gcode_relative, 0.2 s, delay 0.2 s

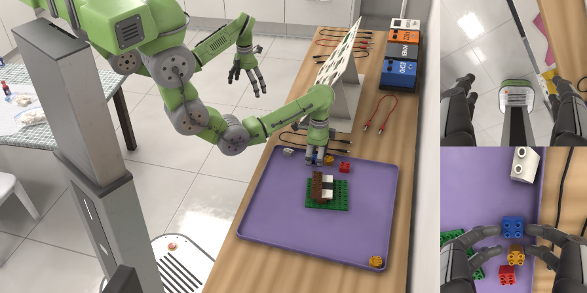R 503 -355 17, 0 -1 -100, 90 44 0, 37, tips 18 -26 131, 18 26 131, -18 26 131, -18 -26 131. L 580 51 107, 0 0 -100, 0 -100 0, 126, tips 18 74 147, 18 -74 147, -18 -74 147, -18 74 147. Base. Camera -465 -1054 1068, 48 60 -64, 73 -67 -9

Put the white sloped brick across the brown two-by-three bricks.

T1 G91 G1 X-6.1 Y9.1 Z15.0 A0.9 B0.7 C8.0 S40.5
T1 M100 (thumb) 0.0 -1.9 0.0
T1 M100 (index) 0.0 2.1 0.1
T1 M100 (middle) 0.0 2.3 -0.2
T1 M100 (ring) 0.0 -2.3 -0.2
